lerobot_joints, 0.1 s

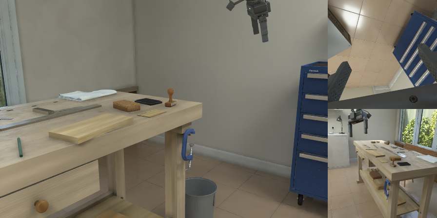R joints 65 9 1 94 -22 74 -49, 207 -499 1146, -30 -21 -93, -12 -96 25, 110. Camera 711 609 1126, -11 -97 -22, -99 12 -1
{"j1.pos": 64.7, "j2.pos": 9.3, "j3.pos": 1.1, "j4.pos": 94.1, "j5.pos": -22.1, "j6.pos": 74.5, "j7.pos": -48.7, "grip.pos": 100}

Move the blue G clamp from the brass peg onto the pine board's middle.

{"j1.pos": 64.7, "j2.pos": 9.3, "j3.pos": 1.1, "j4.pos": 94.1, "j5.pos": -22.1, "j6.pos": 74.5, "j7.pos": -48.7, "grip.pos": 64}
